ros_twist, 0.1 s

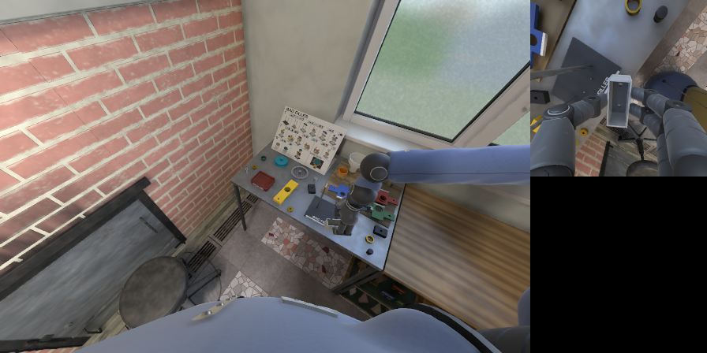R 502 -310 914, 8 0 -100, -100 4 -8, 31, tips 0 -27 176, 15 27 178, -15 27 178. Base. Head 2 50. Camera 133 -5 1668, 64 3 -77, 4 -100 0

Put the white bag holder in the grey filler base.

twist: {linear: {x: 0.207, y: 0.047, z: -0.056}, angular: {x: 0.00, y: -0.03, z: -1.01}}
gripper: {position: 0.016}
thumb: {thumb_x: 0.000, thumb_y: 0.000, thumb_z: 0.000}
index: {index_x: 0.000, index_y: 0.000, index_z: 0.000}
middle: {middle_x: 0.000, middle_y: 0.000, middle_z: 0.000}
cmd_vel: {linear: {x: 0.000, y: 0.000}, angular: {z: 0.00}}
head: {pan: 0.00, tilt: 0.00}
